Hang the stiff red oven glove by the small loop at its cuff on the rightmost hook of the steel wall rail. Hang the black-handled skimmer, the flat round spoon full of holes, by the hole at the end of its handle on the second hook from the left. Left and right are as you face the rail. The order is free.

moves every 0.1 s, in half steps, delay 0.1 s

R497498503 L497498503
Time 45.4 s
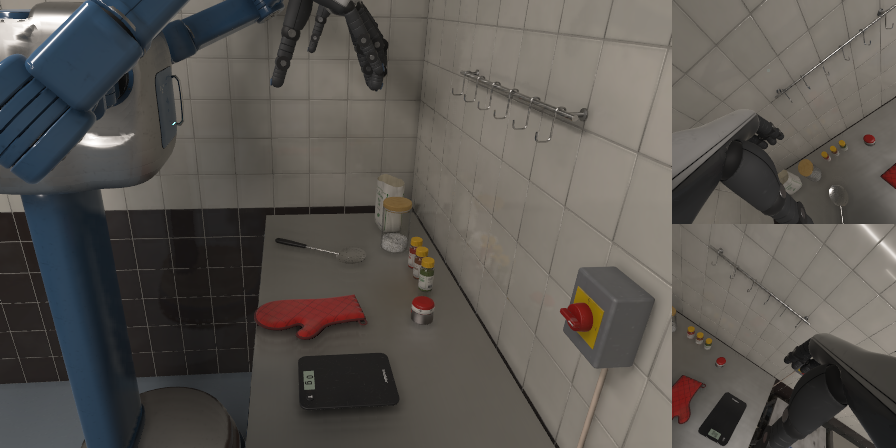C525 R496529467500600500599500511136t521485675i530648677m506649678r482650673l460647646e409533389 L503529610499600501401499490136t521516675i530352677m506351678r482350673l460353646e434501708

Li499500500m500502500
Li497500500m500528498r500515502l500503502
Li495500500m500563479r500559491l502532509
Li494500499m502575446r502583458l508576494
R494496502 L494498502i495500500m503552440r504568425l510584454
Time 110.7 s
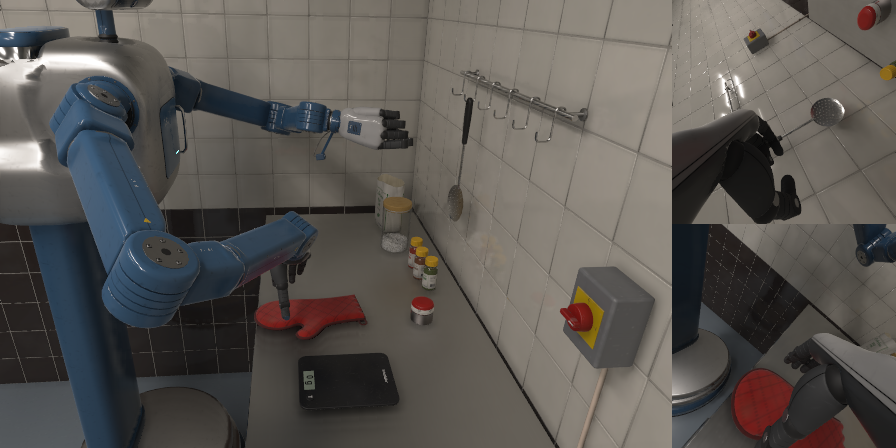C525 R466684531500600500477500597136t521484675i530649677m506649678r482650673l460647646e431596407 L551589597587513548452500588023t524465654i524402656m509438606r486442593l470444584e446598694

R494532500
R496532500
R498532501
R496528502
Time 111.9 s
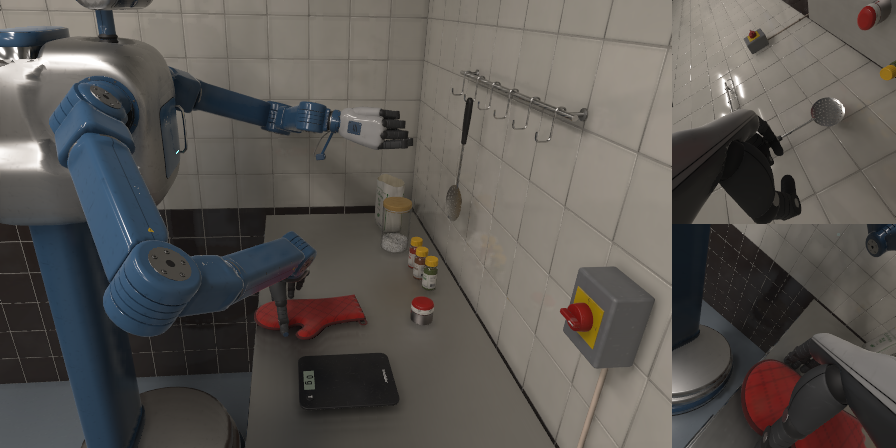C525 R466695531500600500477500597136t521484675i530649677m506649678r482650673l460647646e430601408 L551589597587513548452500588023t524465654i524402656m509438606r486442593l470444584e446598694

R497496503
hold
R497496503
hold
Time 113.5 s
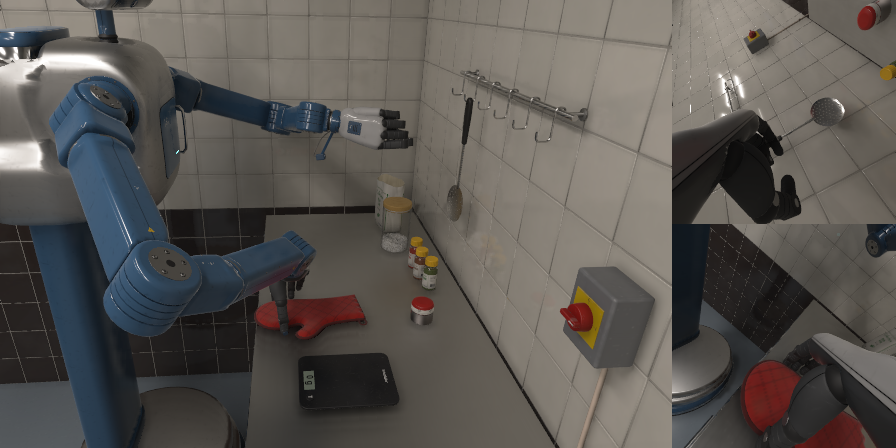C525 R466695531500600500477500597127t522492676i530640678m506641678r482641673l460644648e430600408 L551589597587513548452500588023t524465654i524402656m509438606r486442593l470444584e446598694

Rt500506500i500495500m500495500r500495500
Rt500501500i500501500m500495500r500495500
Rt500503501i500499500m500499500r500495500
Rt500515502i500493501m500498500r500496500l500497502
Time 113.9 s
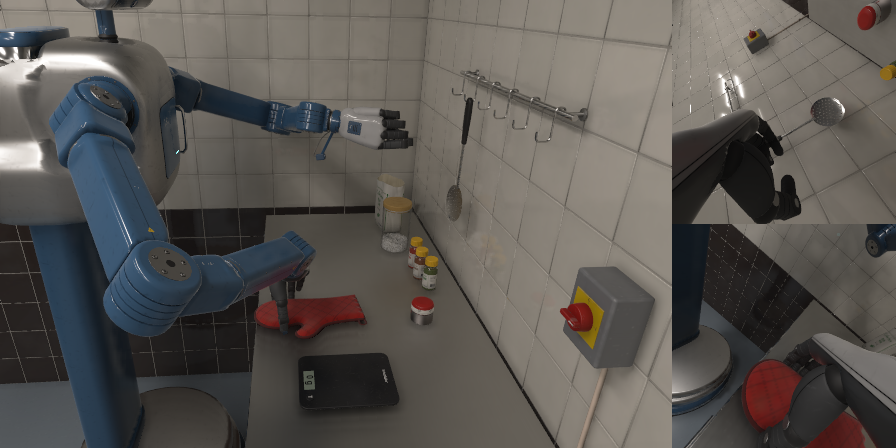C525 R466695531500600500477500597123t522494676i530639678m506637678r482635673l460642648e430601408 L551589597587513548452500587023t524465654i524402656m509438606r486442593l470444584e446598694

Rt500526502i500487502m500495500l500494503
Rt501533501i500485502m500492500r500496501l501493503
Rt500530501i500484502r500495501
Ri500483501m500490500l500499501
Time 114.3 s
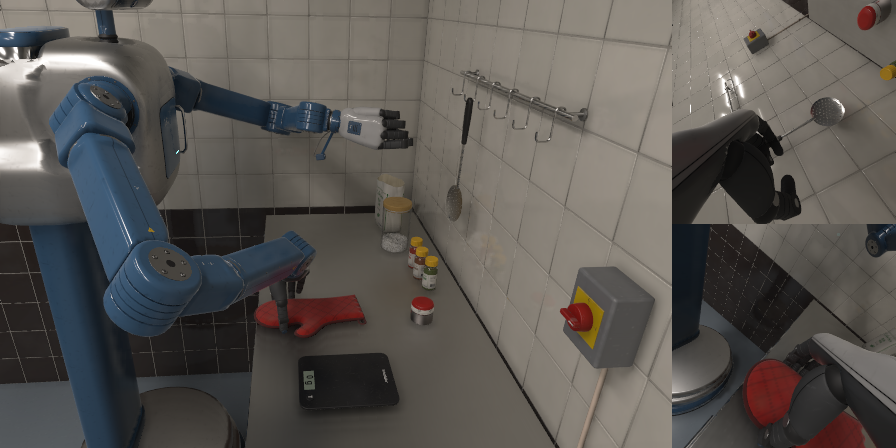C525 R466695531500600500477500597114t523501677i530637678m506637678r482634673l462632653e430601408 L551589597587513548452500588023t524465654i524402656m509438606r486442593l470444584e446598694

hold
Rr500496500
Ri500486502r500496500
Rt500526499i500484501m500491500r500496500l500498501
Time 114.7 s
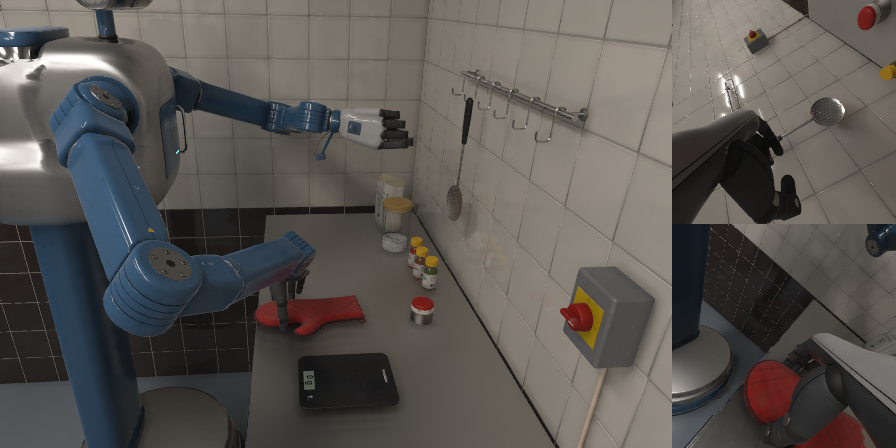C525 R466695531500600500477500597106t522506678i530633678m506633678r482631673l461634652e430601408 L551589597587513548452500587023t524465654i524402656m509438606r486442593l470444584e446598694

hold
Ri500484501m500491500r500495500l500497501
hold
Rt500524498i500483500m500490499r500495500l500498501
hold
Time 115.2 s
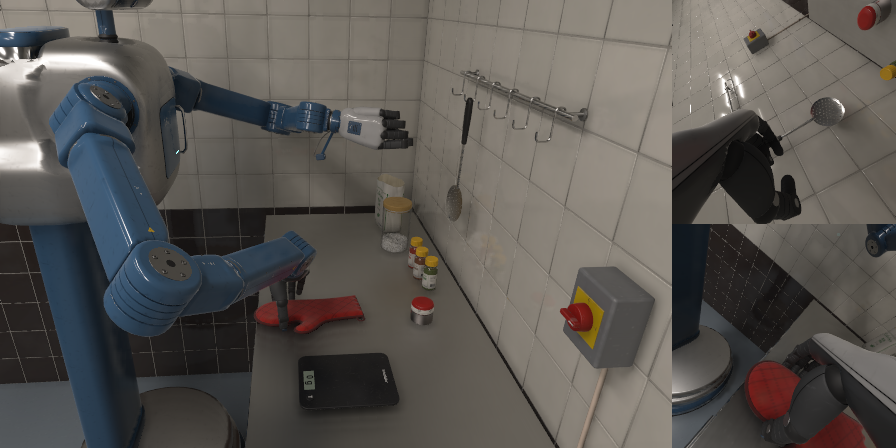C525 R466695531500600500477500597099t522510677i529630679m506630678r482628673l461630654e430601409 L551589597587513548452500587023t524465654i524402656m509438606r486442593l470444584e446598694

Rt500524498i500483500m500490499r500495500l500497501
hold
Rt501525498i500482500m500489499r500495500l500498501
Rt501526498i500482500m500489499r500495500l500496500
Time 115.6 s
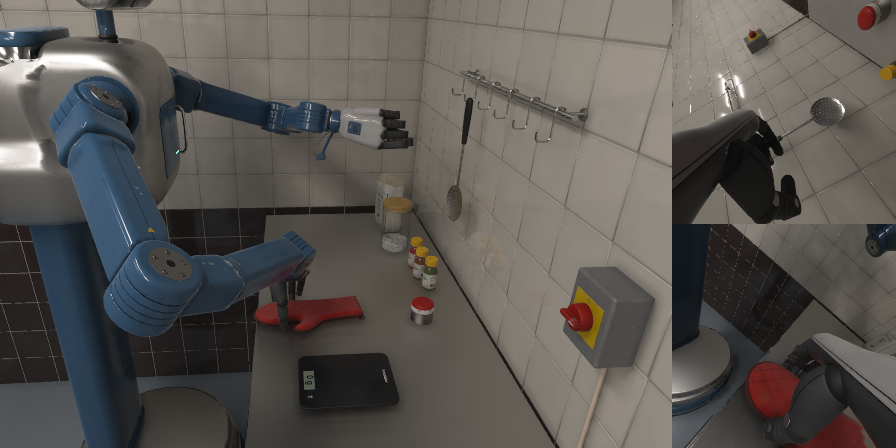C525 R466695531500600500477500597091t521513677i529625678m506626678r483625673l461627655e430601409 L551589597587513548452500588023t524465654i524402656m509438606r486442593l470444584e446598694

hold
Rr500495499l500497500
hold
Rt501526497i500483499m500490499r500495500l500499500
Rt501526497i500483499m500490499r500494500l500497500
hold
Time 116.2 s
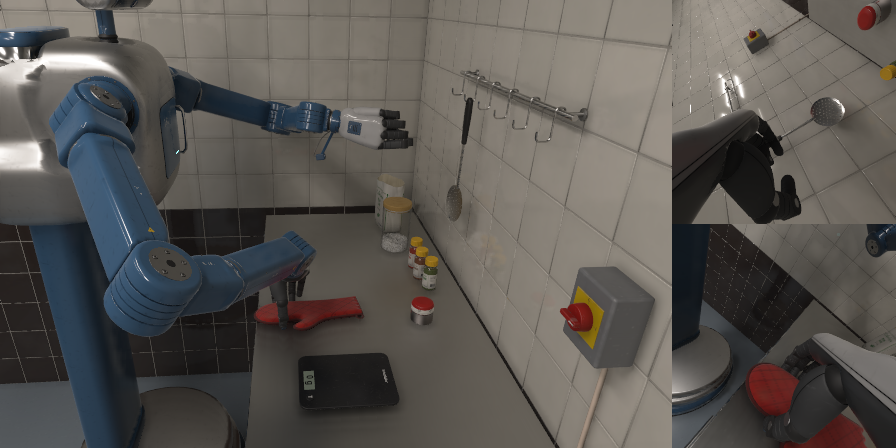C525 R466695531500600500477500597082t522517677i529620678m506621678r483619673l461620655e430601409 L551589597587513548452500587023t524465654i524402656m509438606r486442593l470444584e446598694

hold
Rt501525497r500495500l500499500
hold
Rt501526496i500482499m500489498r500495499l500496500
hold
Rt501526496r500494499l500497500
hold
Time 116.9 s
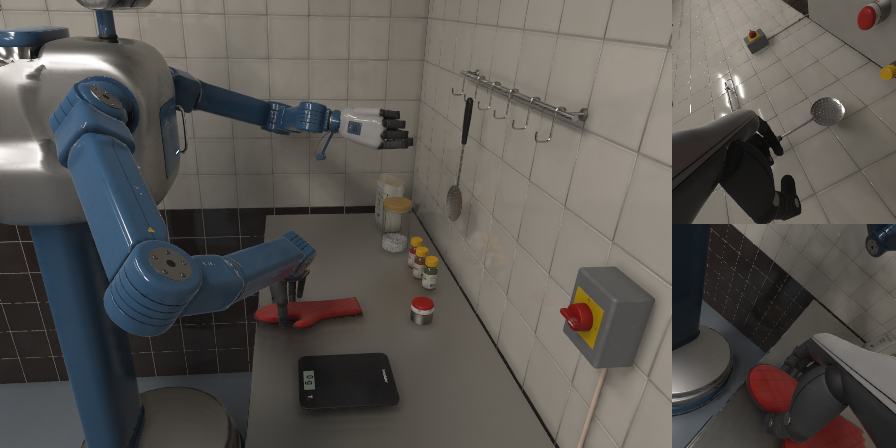C525 R466695531500600500477500597074t522521677i529616678m506617678r483615672l461615655e430601409 L551589597587513548452500587023t524465654i524402656m509438606r486442593l470444584e446598694

R496492502
R496486502
R499482503t500524496r500495500
R499474503
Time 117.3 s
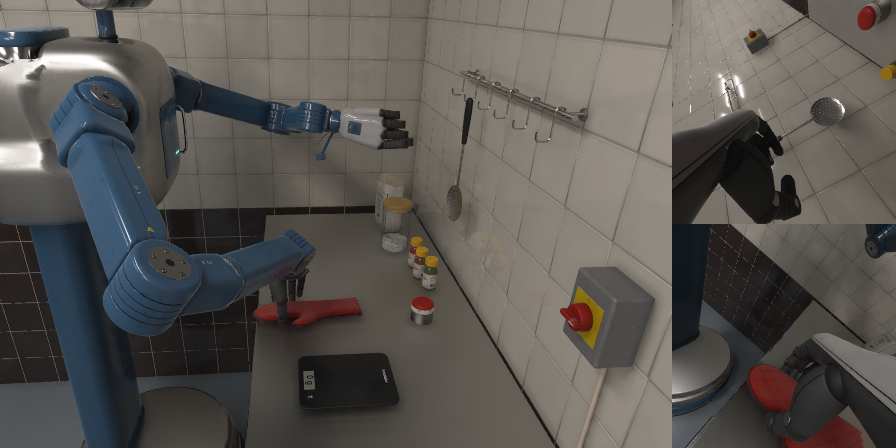C525 R465693531500600500477500597070t522523676i529615678m506615678r482613672l461615655e430600408 L551589597587513548452500588023t524465654i524402656m509438606r486442593l470444584e446598694

R498462501
R498448501499498498500
R497436503i501486498r500495500e509474494
R499426503499500498500t500526496i501482498m500490499l500496500e508468493
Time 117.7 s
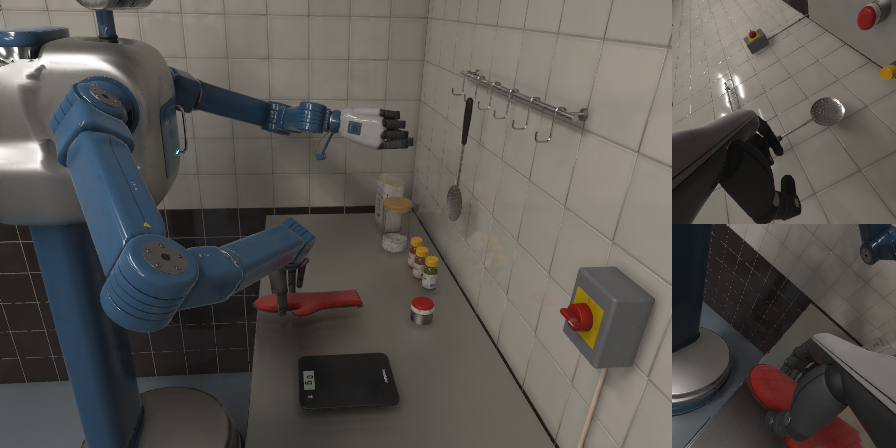C525 R465683531501600500476500597068t522524676i529614678m506614677r482612673l461615655e430595406 L551589597587513548452500587023t524465654i524402656m509438606r486442593l470444584e446598694

R502420499e504468490
R508414493501500497500t501526495i500484498r500495499e499466487
R516410485501500497500e496464484
R525406477500500496500e497460488
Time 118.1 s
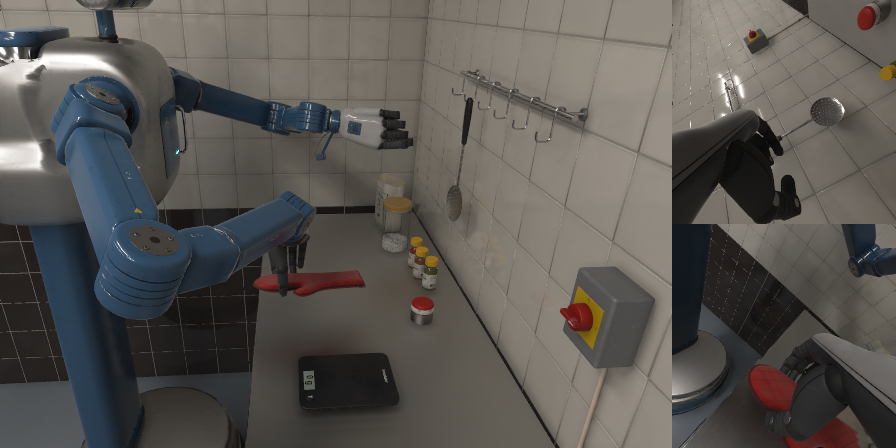C525 R468665529503600501476500597066t522525676i530612678m506612678r482610673l461611655e429587403 L551589597587513548452500588023t524465654i524402656m509438606r486442593l470444584e446598694

R531408470500498496500
R536406466500498496500r500495499
R540406464500500494500
R540406464500500494500
